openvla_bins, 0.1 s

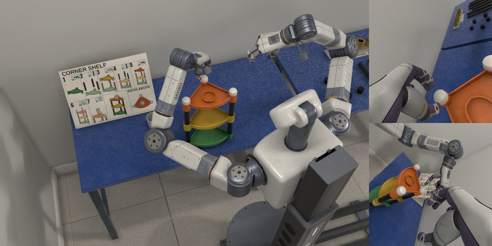R 302 -259 1597, -15 30 94, -98 10 -19, 60, tips 15 9 124, 24 84 125, 7 84 125, -10 40 66, -21 39 59. L 77 -209 1694, 9 51 86, -55 74 -38, 34, tips 15 -23 125, 24 -71 125, 6 -72 125, -10 -40 66, -21 -39 59. Base. Camera 1632, -3 -58 -81

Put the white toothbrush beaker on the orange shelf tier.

128 128 128 128 128 128 160 128 128 128 128 128 128 128 128 128 128 128 128 128 128 128 118 127 127 129 125 130 197 128 128 128 128 128 128 128 128 128 128 128 128 128 128 128 128 128 128
